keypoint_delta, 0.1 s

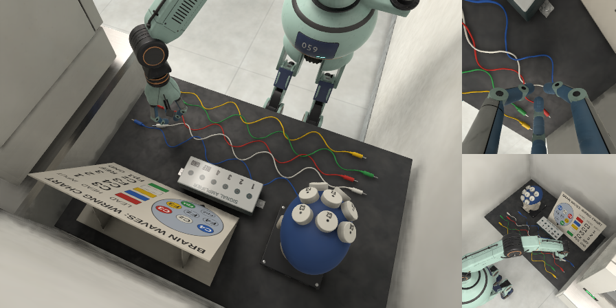R -188 756 476, 1 99 -12, -99 3 16, 19, tips 0 -17 146, 15 8 146, -15 8 147. Base. Camera 839, -1 91 42, 100 1 0

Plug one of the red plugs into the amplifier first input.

R502497497502504530493501509t500500500i500500500m500500500 B500500500
